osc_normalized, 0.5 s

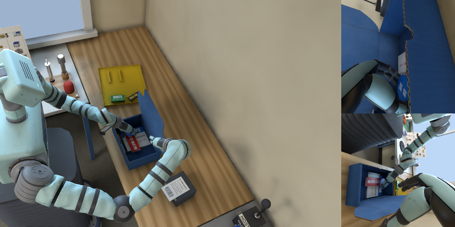R 543 -118 274, 34 33 -88, -70 72 0, 81, tips 13 -10 103, 18 89 104, 3 90 105. L 460 130 48, 30 36 -88, -80 60 -4, 48, tips 12 -8 104, 18 -71 105, 3 -67 105. Base. Camera 258 -706 1376, 27 54 -80, 95 -30 12

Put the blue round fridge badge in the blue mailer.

[0.000, 0.000, 0.000, 0.000, 0.000, 0.000, -1.00, 0.000, 0.000, 0.000, 0.000, 0.000, 0.000, 0.000, 0.000, 0.000, 0.002, -0.001, -0.069, 0.000, 0.000, 0.000, -0.32, -0.008, 0.088, 0.006, 0.002, -0.071, 0.007, -0.001, -0.040, 0.008, 0.000, 0.000, 0.000]
